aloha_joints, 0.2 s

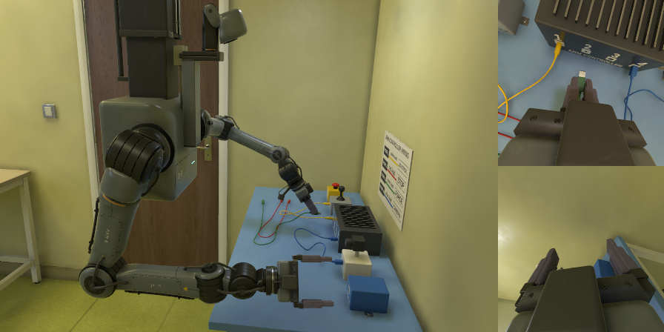R joints -24 -3 -1 121 -6 -5 60, 497 -198 202, 99 10 3, 7 -45 -89, 94. L joints 7 80 -28 102 -36 -22 98, 497 514 107, 57 6 -82, 10 -99 0, 14. Torso joints 461. Base. Camera 398 -1043 720, -12 96 -27, 99 13 2
[0.114, 1.403, -0.485, 1.783, -0.624, -0.378, 1.703, 0.15, -0.426, -0.056, -0.025, 2.117, -0.105, -0.096, 1.049, 1.00, 0.461, 0.000, 0.000, 0.000]

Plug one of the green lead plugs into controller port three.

[0.199, 1.318, -0.537, 1.722, -0.614, -0.358, 1.563, 0.07, -0.426, -0.056, -0.025, 2.119, -0.106, -0.097, 1.051, 1.00, 0.461, 0.000, 0.000, 0.000]
